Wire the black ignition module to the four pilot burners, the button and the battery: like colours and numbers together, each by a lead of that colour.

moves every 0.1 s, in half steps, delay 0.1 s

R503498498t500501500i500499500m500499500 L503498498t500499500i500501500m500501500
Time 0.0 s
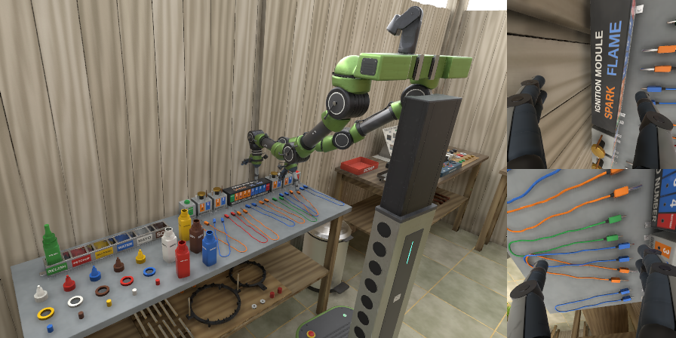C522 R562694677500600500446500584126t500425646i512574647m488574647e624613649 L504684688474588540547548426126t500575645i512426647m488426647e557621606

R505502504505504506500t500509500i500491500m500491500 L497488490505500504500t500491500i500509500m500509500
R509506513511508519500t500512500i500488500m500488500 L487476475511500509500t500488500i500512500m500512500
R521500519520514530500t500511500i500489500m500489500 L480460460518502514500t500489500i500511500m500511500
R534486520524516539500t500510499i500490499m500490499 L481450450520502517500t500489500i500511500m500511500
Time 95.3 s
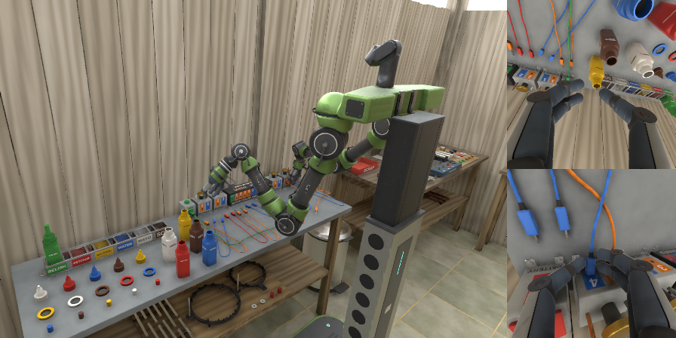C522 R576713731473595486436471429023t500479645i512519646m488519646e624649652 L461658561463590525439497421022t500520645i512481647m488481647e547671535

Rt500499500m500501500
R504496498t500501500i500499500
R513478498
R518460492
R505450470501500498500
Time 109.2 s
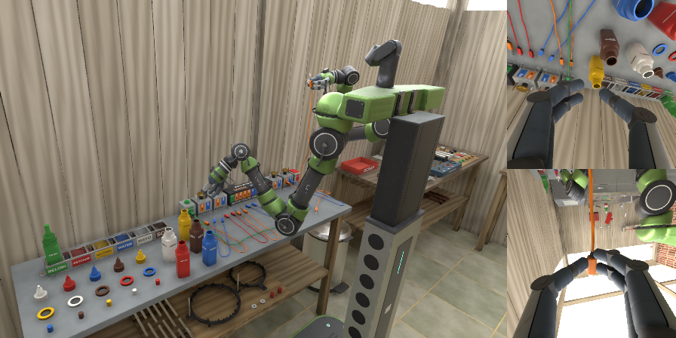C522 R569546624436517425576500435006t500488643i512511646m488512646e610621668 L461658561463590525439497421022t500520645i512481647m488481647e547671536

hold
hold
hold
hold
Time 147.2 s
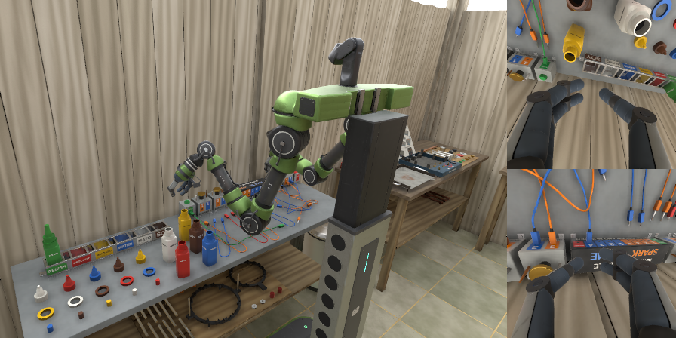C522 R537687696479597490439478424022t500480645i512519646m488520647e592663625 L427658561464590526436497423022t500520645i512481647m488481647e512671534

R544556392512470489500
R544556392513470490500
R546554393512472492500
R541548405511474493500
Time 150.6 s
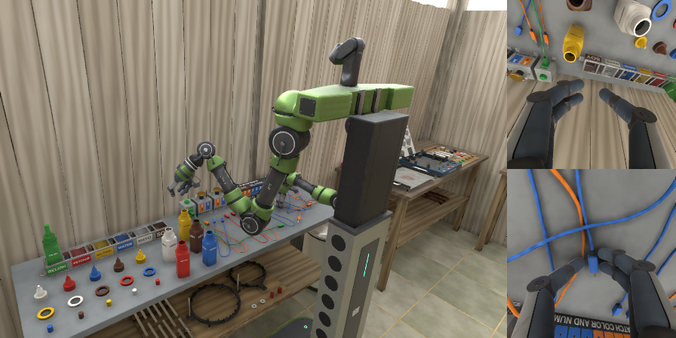C522 R551721663491600499465496406017t500482645i512516646m488517647e618675594 L427658561464590526436497423022t500520645i512481647m488481647e512670534

Rt500505500i500495500m500495500
Rt500505500i500495500m500495500
Rt500505500i500495500m500495500
Rt500505499i500497499m500496499
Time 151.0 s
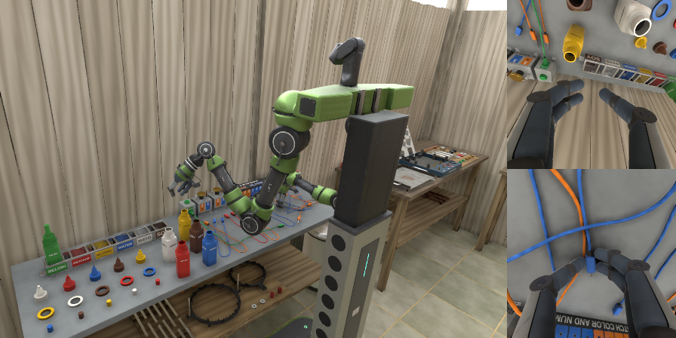C522 R551721663491600499465496406011t500484646i512512647m488512647e618675594 L427658561464590526436497423022t500520645i512481647m488481647e512670534

Rt500516493i500488495m500488495
Rt500526487i500481491m500481491
R504506495t500528484i500478489m500478489
R518504491t500527486
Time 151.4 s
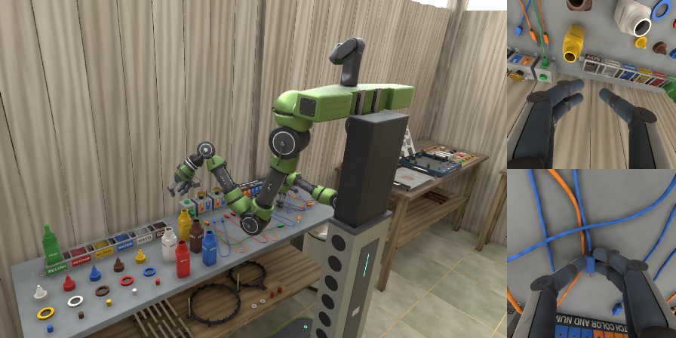C522 R551721663491600499466496406007t500486645i512511646m488510647e618675594 L427658561464590526436497423022t500520645i512481647m488481647e512670534

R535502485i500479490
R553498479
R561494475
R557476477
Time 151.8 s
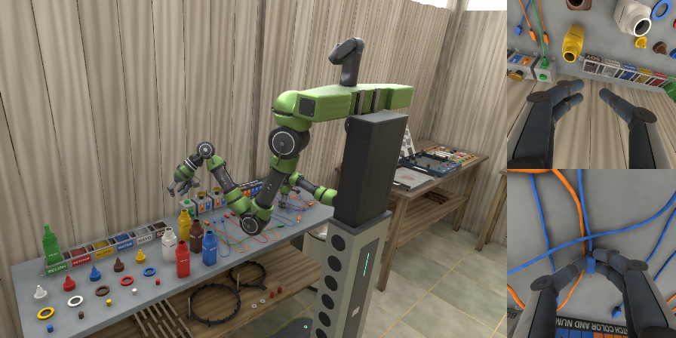C522 R557721660490600498466495406007t500486644i512511646m488510647e624675590 L427658561464590526436497423022t500520645i512481647m488481647e512671534

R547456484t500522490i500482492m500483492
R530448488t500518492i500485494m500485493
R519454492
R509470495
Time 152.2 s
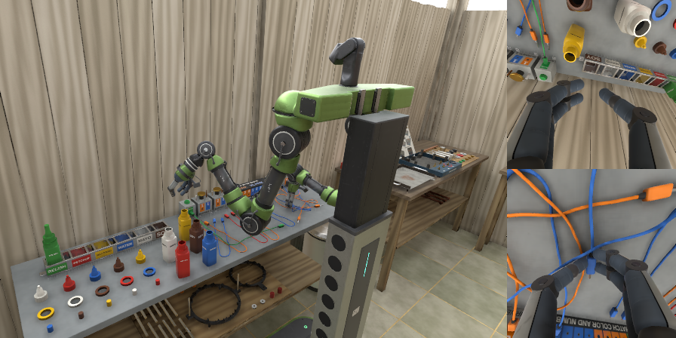C522 R564715658490600498465495406006t500487644i512510647m488511647e628674586 L427658561464590526436497423022t500520645i512481647m488481647e512670534

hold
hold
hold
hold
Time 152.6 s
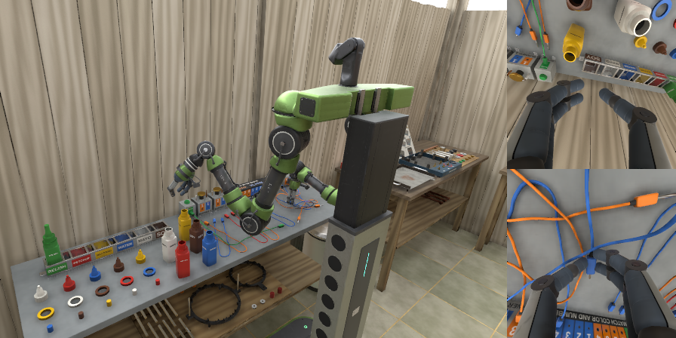C522 R565712657491600498465495406006t500487644i512510647m488511647e628674586 L427658561464590526436497423022t500520645i512481647m488481647e512670534

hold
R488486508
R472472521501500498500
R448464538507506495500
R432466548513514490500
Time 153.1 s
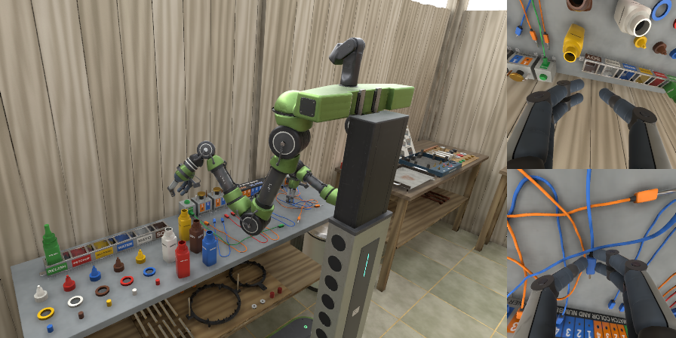C522 R562709659491600499465496406006t500487644i512510647m488511647e623675591 L427658561464590526436497423022t500520645i512481647m488481647e512670534

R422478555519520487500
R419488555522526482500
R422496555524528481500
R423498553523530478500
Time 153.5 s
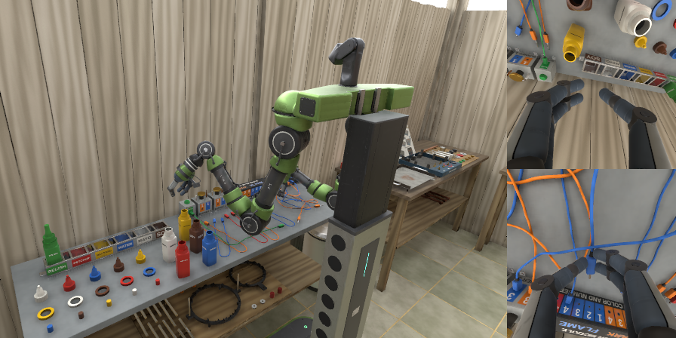C522 R549706669501599510454509412006t500487644i512510647m488511647e607673602 L427658562464590526436497423022t500520645i512481647m488481647e512670534

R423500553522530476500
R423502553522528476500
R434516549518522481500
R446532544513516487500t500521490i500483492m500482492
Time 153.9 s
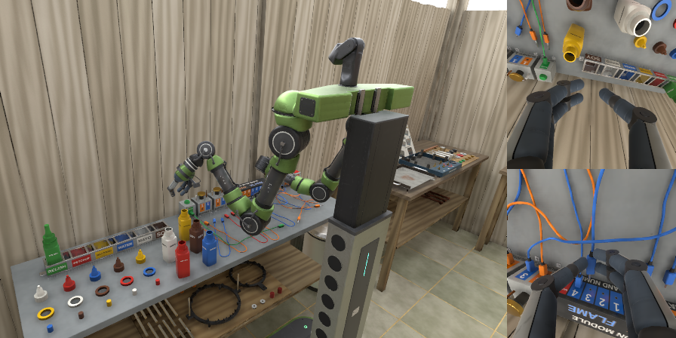C522 R535706679518596522442528423006t500487644i512510647m488511647e587665611 L427658561464590526436497423022t500520645i512481647m488481647e512670534

R466540532506510492500t500523489i500481491m500481491
R481538520t500525486i500479489m500479489
R494526511
R499512504t500523489i500481491m500480491
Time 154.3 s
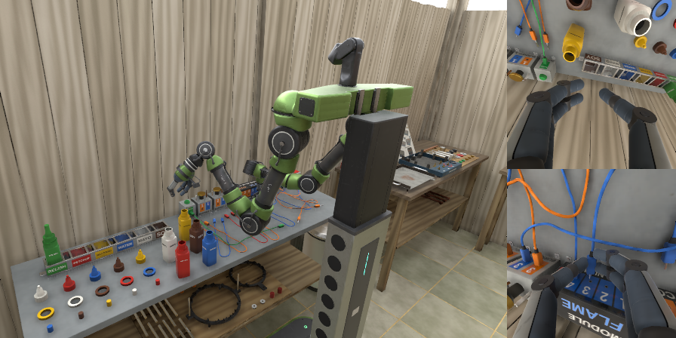C522 R529713685524594524439534428006t500488644i512510647m488511647e579661616 L427658561464590526436497423022t500520645i512481647m488481647e512671534

Rt500517492i500485493m500484493
hold
hold
R498498506
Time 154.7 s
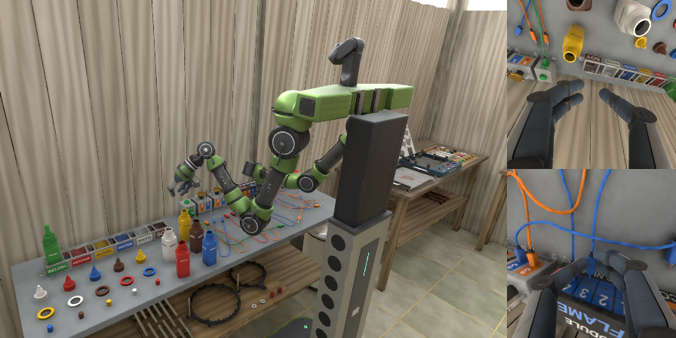C522 R528714685524594524439534428006t500487644i512511647m488511647e579660616 L427658561464590526436497423022t500520645i512481647m488481647e512671534

R493496512499500502500
R488494518
R488496518
R486498520
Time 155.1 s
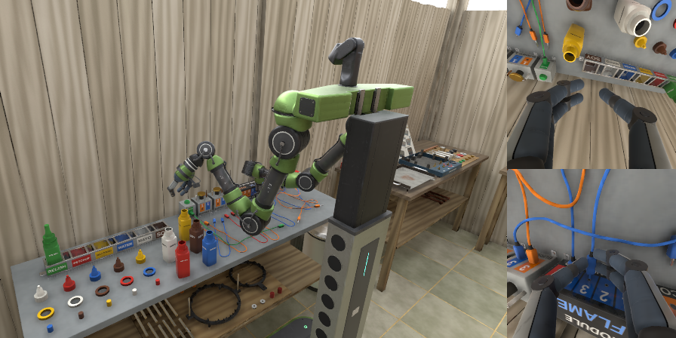C522 R527713688523594524439533428006t500487644i512511647m488511647e577658618 L427658561464590526436497423022t500520645i512481647m488481647e512671534

R485498521500500500500t500519491i500484492m500483492
R484498523t500521489i500482491m500481491
R483496525t500523488i500479490m500479490
R484498523t500524487i500478489m500478489
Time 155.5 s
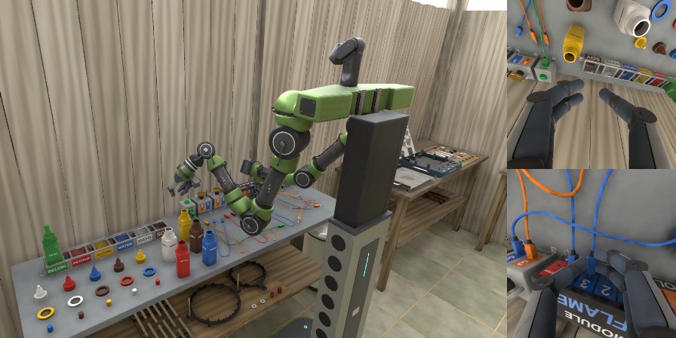C522 R525713690524594523439533428006t500488644i512511647m488511647e574655621 L427658561464590526436497423022t500520645i512481647m488481647e512670534

R490498515
R498498506
R504498498
R505498497
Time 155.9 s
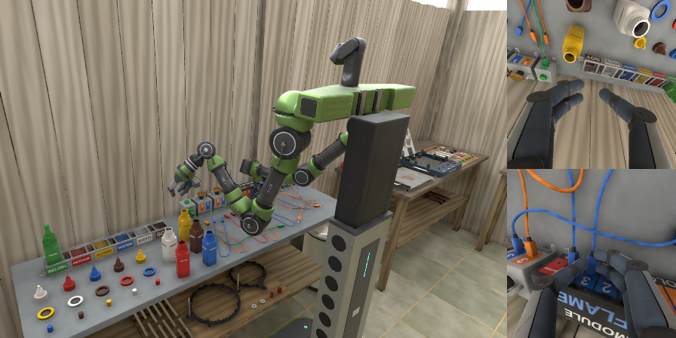C522 R525713690524594523439533428005t500488644i512511647m488511647e574656620 L427658561464590526436497423022t500520645i512481647m488481647e512670534

R504498495
hold
hold
hold
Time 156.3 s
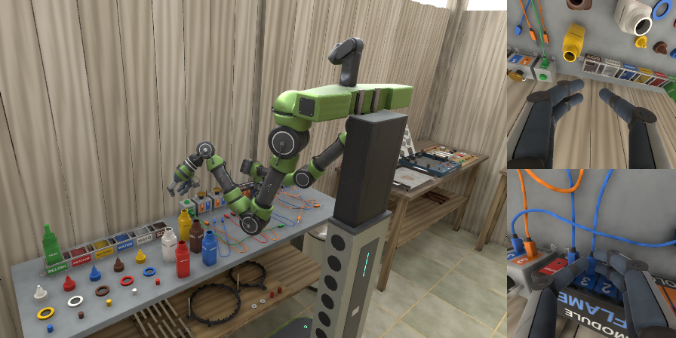C522 R525713690524594523439533428005t500488644i512511646m488511647e575657620 L427658562464590526436497423022t500520645i512481647m488481647e512671534

Rt500519491i500483492m500482492
Rt500518492i500484493m500483492
Rt500516493i500486494m500485493
Rt500507497i500494497m500494496
Rt500496500i500504499m500504499
Rt500492502i500508500m500508500
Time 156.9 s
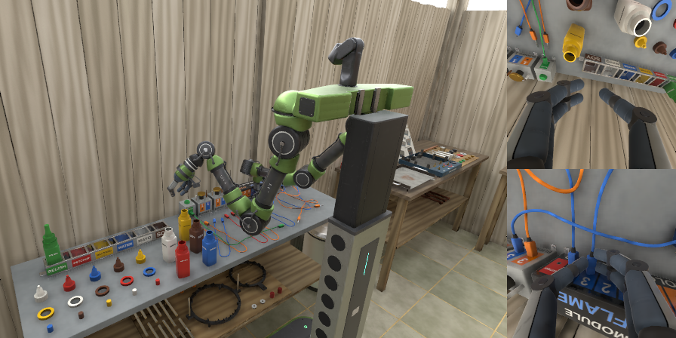C522 R525713690524594523439533428008t500487644i512512646m488512646e575657619 L427658561464590526436497423022t500520645i512481647m488481647e512671534

Rt500492501i500508500m500508500
Rt500494501
Rt500498500i500502500m500502500
Rt500498501
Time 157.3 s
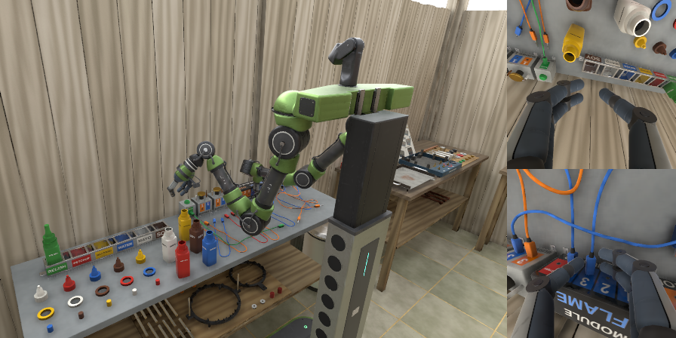C522 R525713689524594523439533428022t500480645i512519646m488520646e575657619 L427658561464590526436497423022t500520645i512481647m488481647e512671534

R503490497m500499500
R502470488
R496456471499500502500
R485448446496500507500t500501500
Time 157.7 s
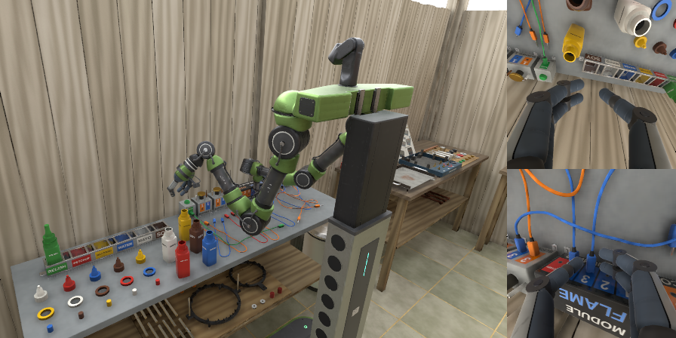C522 R525709688523594523439533428023t500479646i512519646m488519646e576658618 L427658561464590526436497423022t500520645i512481647m488481647e512671534

R464458424494500513500
R442476409492498519500
R425490402491498524500
R417496399492494529500
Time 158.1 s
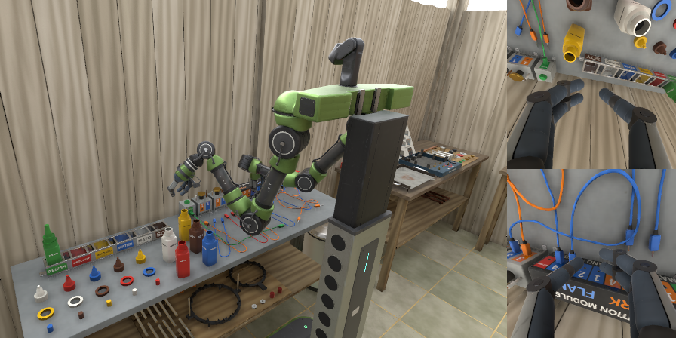C522 R515704673513597520437524426022t500480646i512519646m488519646e575659613 L427658561464590526436497423022t500520645i512481647m488481647e512671534

R416498398490494531500
R416498398492494532500
R417498399490498531500
R416498398489500530500
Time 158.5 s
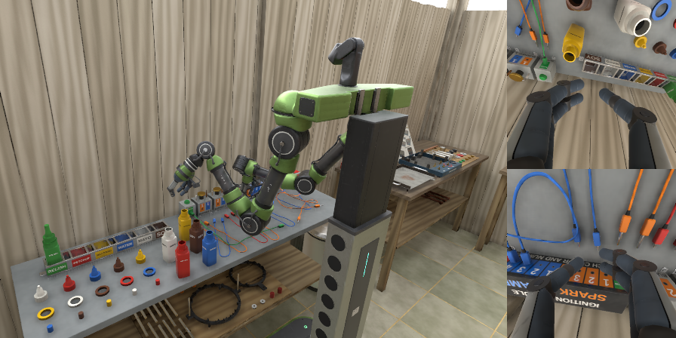C522 R499704655495599515436508424022t500480646i512519646m488519646e573659607 L427658561464590526436497423022t500520645i512481647m488481647e512671534

R414500399489502527500
R414500399487504525500
R419498406488506521500
R430498415488508518500
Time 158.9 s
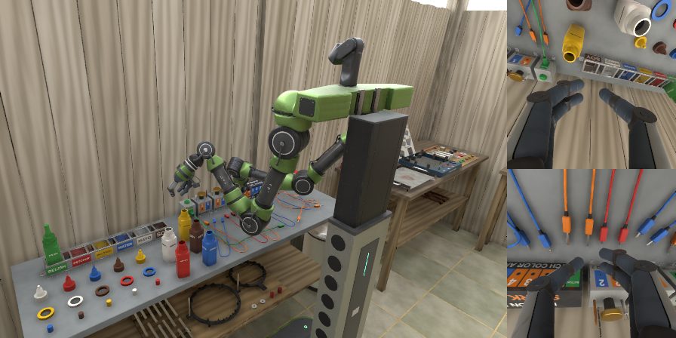C522 R482704635479597508434492425022t500480646i512519646m488519646e568657602 L427658561464590526436497423022t500520645i512481647m488481647e512671534

R446498433490508512500
R465498454
R482498475495504503500
R493498489
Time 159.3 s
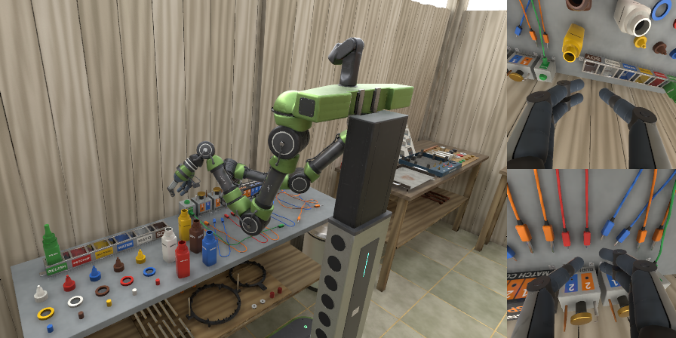C522 R476704628475597505432487428022t500480646i512519646m488519646e563653600 L427658561464590526436497423022t500520645i512481647m488481647e512671534

hold
hold
hold
R504516498499504494500
R507534495499508489500
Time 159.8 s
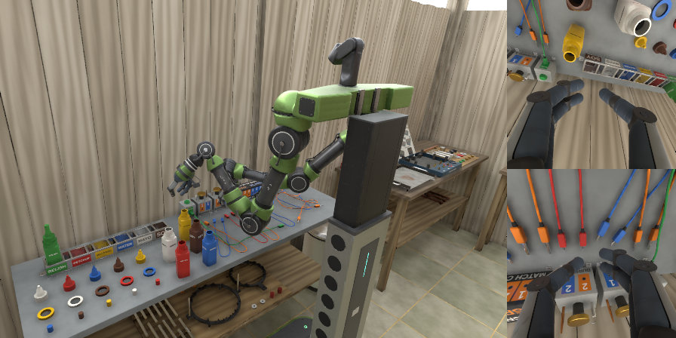C522 R475705627475597505431486429022t500480646i512519646m488519646e562652600 L427658561464590526436497423022t500520645i512481647m488481647e512671534

R506550492495514481500
R508554494493518477500
R508554496494516479500
R507550498497510487500
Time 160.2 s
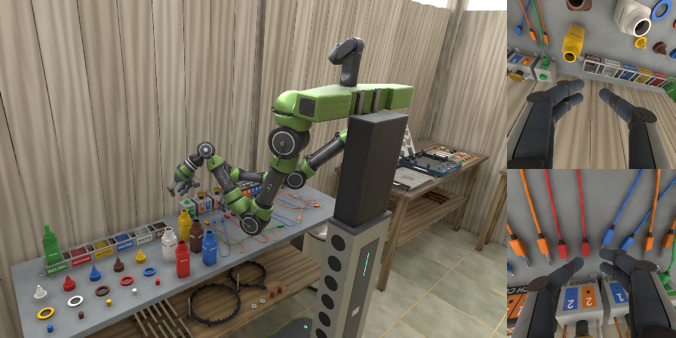C522 R476713626487599504424492435022t500480646i512519646m488519646e554644601 L427658561464590526436497423022t500520645i512481647m488481647e512671534

R507544498
R504534498
R506520499
hold
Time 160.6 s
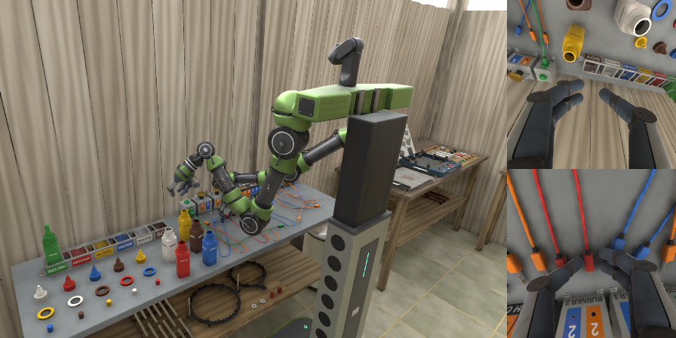C522 R477721626491600503422495437021t500480646i512519646m488519646e550640601 L427658561464590526436497423022t500520645i512481647m488481647e512670534

hold
Rt500499500
hold
hold
R507504501
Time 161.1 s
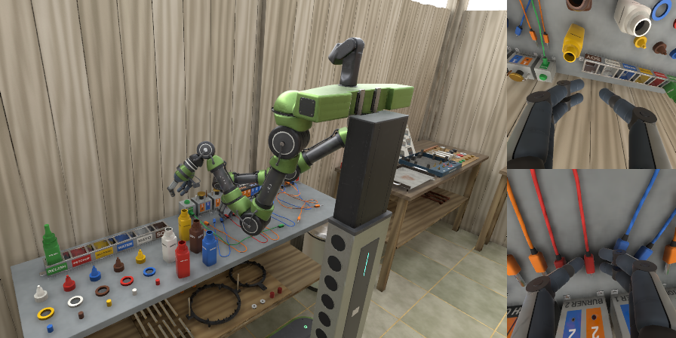C522 R477721626491600504422495437021t500480645i512519646m488519646e550640601 L427658561464590526436497423022t500520645i512481647m488481647e512671534

R510504503
Ri500500501
Rt500497501
R507502501t500496502
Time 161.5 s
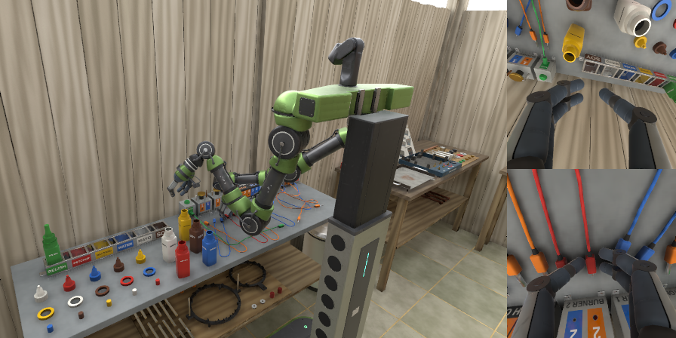C522 R477721626490599503422495437019t500482644i512519647m488519646e551641601 L427658561464590526436497423022t500520645i512481647m488481647e512671534

hold
Rt500495502
Rt500501501i500495499m500496500
Rt500503501i500494500
Rt500503501i500494500m500496500
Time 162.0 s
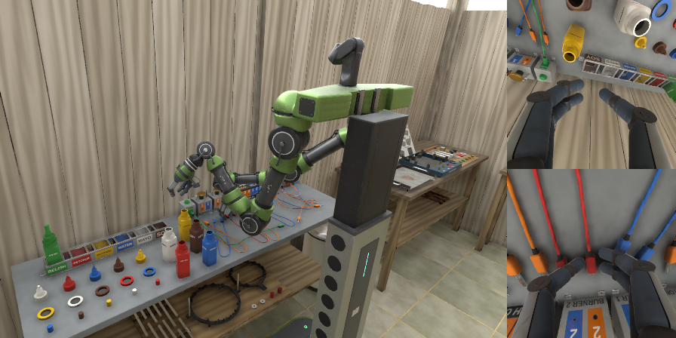C522 R477721627491599504422495437017t500483645i512517647m488517646e551641601 L427658561464590526436497423022t500520645i512481647m488481647e512671534

Rt500504500i500495500m500495500
Rt500505500i500494500
R504504498t500499500i500499499m500498500
Rt500510496i500492496m500494497
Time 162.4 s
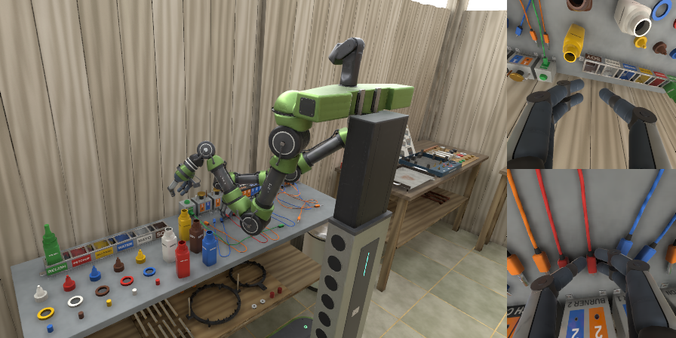C522 R477721627491599504422495437011t500485646i512513647m488514647e551641601 L427658561464590526436497423022t500520645i512481647m488481647e512670534

Rt500519491i500485493m500486494
R504502498t500527485i500479490m500481490
R507488495t500525486m500481491
R509474492t500523487
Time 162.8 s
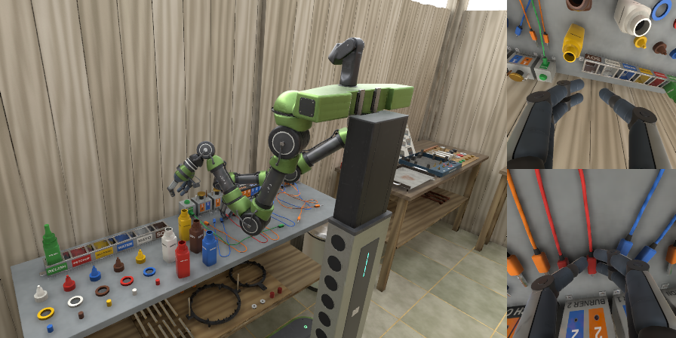C522 R477722627491600503422495437006t500489644i512511646m488512646e552642601 L427658561464590526436497423022t500520645i512481647m488481647e512671534

R513458490t500520490i500482492m500483493
R516450487t500515493i500486494m500487495
R514456486500498503500
R509466489501498506500t500516492i500485493m500486494
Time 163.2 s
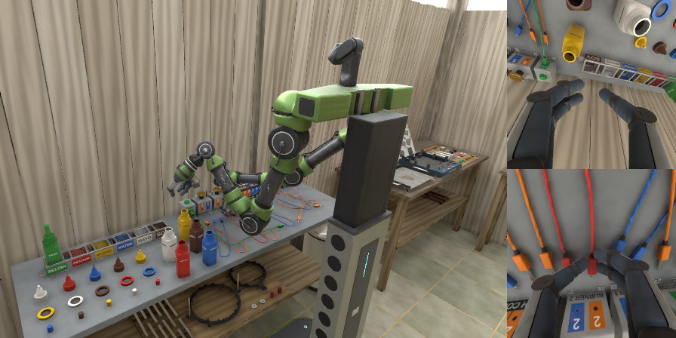C522 R479715625490599503422495437006t500489643i512511646m488513646e557647600 L427658561464590526436497423022t500520645i512481647m488481647e512671534

R505482494t500515493i500486494m500487494
R503490500500498503500
hold
hold
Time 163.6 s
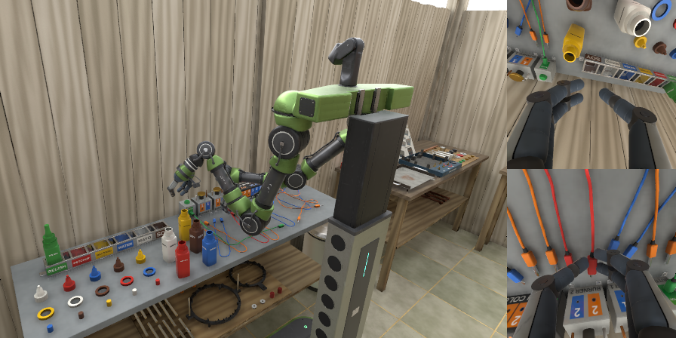C522 R480712624488599503423493436006t500489644i512511646m488513646e559649599 L427658561464590526436497423022t500520645i512481647m488481647e512671534

R503498500
R503496500500498500500
R498478499503490503500
R496460499508478506500
R493446499511468512500
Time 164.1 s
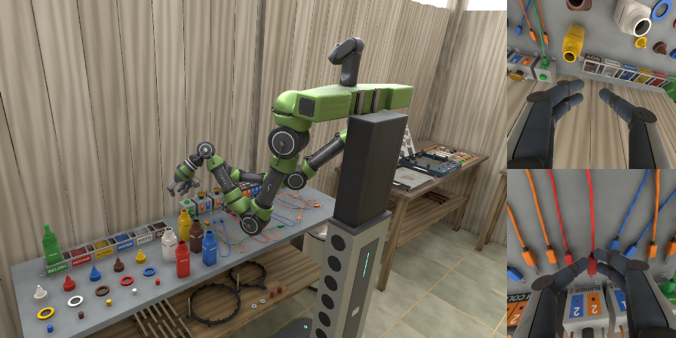C522 R479710624487599504426493433006t500489644i512511646m488513646e560650599 L427658561464590526436497423022t500520645i512481647m488481647e512671534

R493442499513462513500
R493434499512462510500
R490428500512462507500
R489422501512462507500
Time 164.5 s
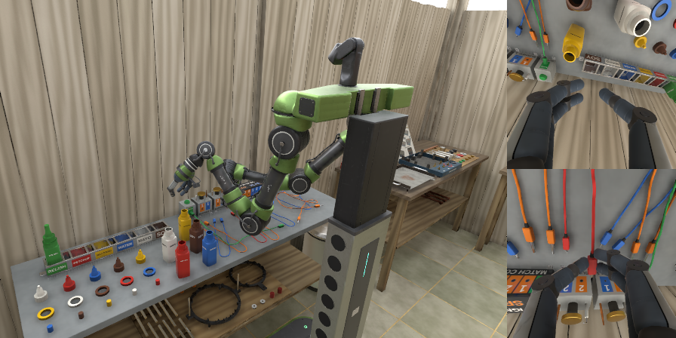C522 R477698624479597507445494417006t500489644i512511646m488513646e564654597 L427658561464590526436497423022t500520645i512481647m488481647e512671534

R489420501512460507500
R490414502513460513500
R492404504513460516500
R496390507511464522500
